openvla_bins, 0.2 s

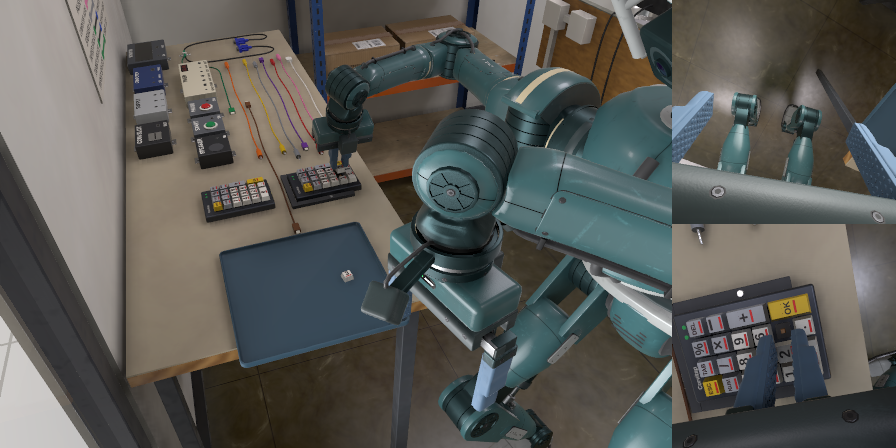R 7 -131 1112, -6 52 85, 95 -22 20, 14. L 98 118 506, 4 77 64, -53 -53 67, 110. Base. Camera 1465, -4 -77 -64

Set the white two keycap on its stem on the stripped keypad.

128 132 130 128 126 127 22 128 128 128 128 128 128 255 128 128 128
